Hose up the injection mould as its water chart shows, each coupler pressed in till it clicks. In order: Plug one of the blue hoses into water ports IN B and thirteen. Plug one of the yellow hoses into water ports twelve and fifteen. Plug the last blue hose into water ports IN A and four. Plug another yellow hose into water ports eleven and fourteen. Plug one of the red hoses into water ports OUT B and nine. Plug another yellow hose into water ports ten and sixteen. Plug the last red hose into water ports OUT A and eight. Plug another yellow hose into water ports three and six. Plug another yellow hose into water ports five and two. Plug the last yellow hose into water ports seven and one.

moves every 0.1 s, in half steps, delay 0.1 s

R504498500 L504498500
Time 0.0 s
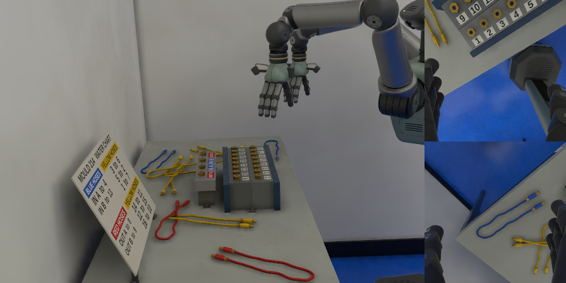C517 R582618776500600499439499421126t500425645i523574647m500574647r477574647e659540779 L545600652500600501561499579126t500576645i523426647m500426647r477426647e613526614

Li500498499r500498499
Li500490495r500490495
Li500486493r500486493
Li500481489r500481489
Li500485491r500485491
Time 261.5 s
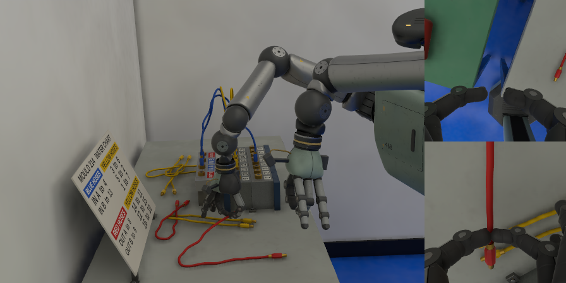C517 R498668599500600499423501564000t500486630i523577646m500502632r477578645e543562651 L534625511484598491478505598017t500518629i523398629m500484630r477397629e610542473

Rt500512492i500497501m500482487r500496502 L483544615503502482500
R504498500500500500500t500511493m500484489r500498501 L484554609503502482500
Ri500501500 L484570599505504482500
R502498500i500502499r500502499 L483584583505502484500
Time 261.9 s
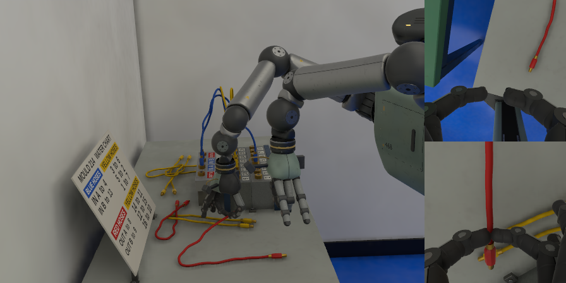C517 R499669599500600500423500563000t500486630i523575646m500503632r477575646e543562651 L530636535498600493481506598017t500518629i523398629m500484630r477397629e590544491

L486594561503502486500
L490592542502502488500
Rr500501500 L493574528502502490500
Ri500501500 L497550518502500494500
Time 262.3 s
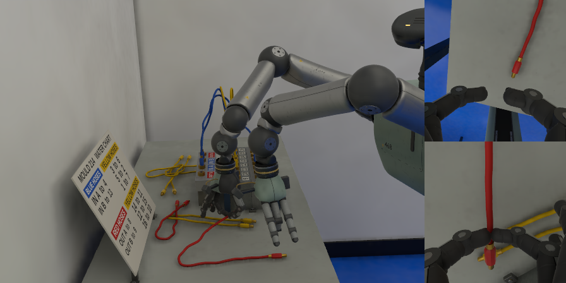C517 R498669599500600500423500563000t500486630i523577645m500503632r477577645e543562651 L527656548510599495483506598017t500518629i523398629m500484630r477397629e576556503

L500526508
hold
hold
hold
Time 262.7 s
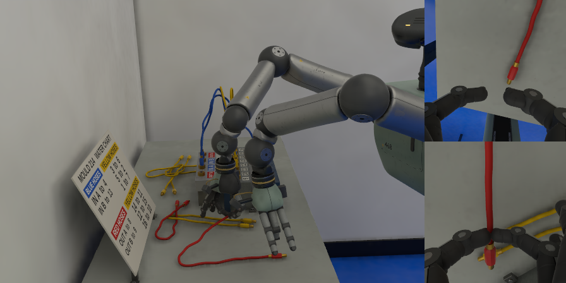C517 R498669599500600500423500563000t500486630i523578645m500503632r477577645e543562651 L526661550511599496483506598017t500518629i523398629m500484630r477397629e572561506

hold
hold
R502498498 L500498498
hold
hold
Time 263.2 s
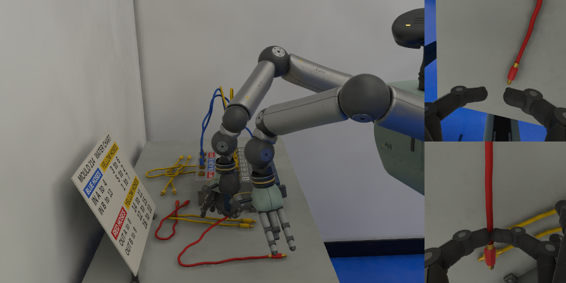C517 R498669599500600500423500563000t500486630i523578645m500503632r477577645e543562651 L526661550511599496483506598017t500518629i523398629m500484630r477397629e572561506

R502498498
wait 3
L496512512500508500500
L489526526500516500500
L485538537500518500500
